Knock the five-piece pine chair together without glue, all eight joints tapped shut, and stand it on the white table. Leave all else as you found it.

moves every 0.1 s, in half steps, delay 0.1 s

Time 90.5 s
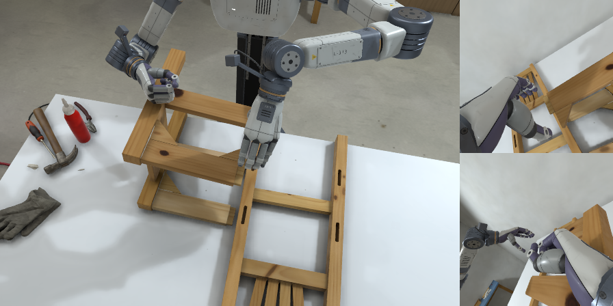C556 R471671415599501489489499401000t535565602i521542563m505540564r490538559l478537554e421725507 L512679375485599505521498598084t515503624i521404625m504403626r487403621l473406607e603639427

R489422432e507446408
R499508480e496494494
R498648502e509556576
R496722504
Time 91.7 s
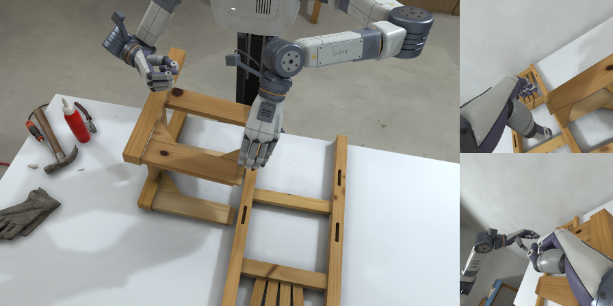C556 R472670421599500490490503401000t535565602i521542563m505540564r490538559l478537554e423727511 L513679376485599505521499598084t515503624i521404625m504403626r487403621l473406607e603639427

R498504490502500500500 L498506490
hold
R494502498498500490500
hold
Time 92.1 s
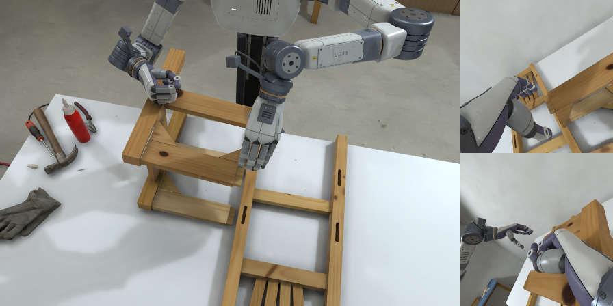C556 R472677420599503489489499401000t535565602i521542563m505540564r490538559l478537554e425729515 L512680375485599505521498598084t515503624i521404625m504403626r487403621l473406607e603639427

hold
hold
hold
hold
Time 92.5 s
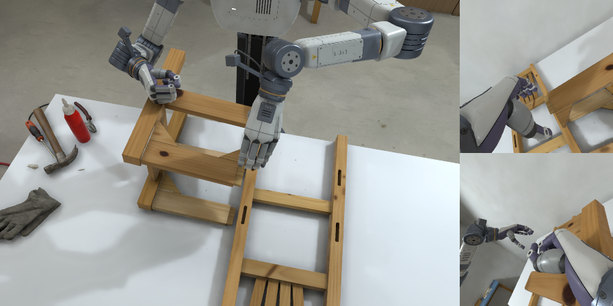C556 R472677421599501489489499401000t535565602i521542563m505540564r490538559l478537554e426730515 L513679375485599505521498598084t515503624i521404625m504403626r487403621l473406607e603639427

R500490498
R500412494506498496500
R498338494508496498500
R498370498
